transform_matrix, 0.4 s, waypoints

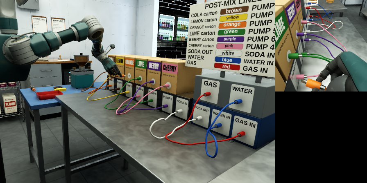R 631 -135 999, 52 -30 -80, -47 -88 2, 4, tips 17 33 124, 16 59 126, 6 45 63, -10 43 56, -22 42 51. Base. Camera -219 -1124 1195, 70 68 -23, 70 -71 3
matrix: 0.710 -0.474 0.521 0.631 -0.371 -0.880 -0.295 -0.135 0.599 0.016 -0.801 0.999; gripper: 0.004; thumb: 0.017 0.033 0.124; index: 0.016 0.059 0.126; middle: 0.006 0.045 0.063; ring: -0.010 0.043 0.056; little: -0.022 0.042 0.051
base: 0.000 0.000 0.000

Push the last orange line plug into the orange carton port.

matrix: 0.785 -0.223 0.578 0.667 -0.175 -0.975 -0.139 -0.119 0.595 0.008 -0.804 0.993; gripper: 0.000; thumb: 0.019 0.059 0.114; index: 0.021 0.034 0.115; middle: 0.006 0.045 0.062; little: -0.021 0.042 0.051
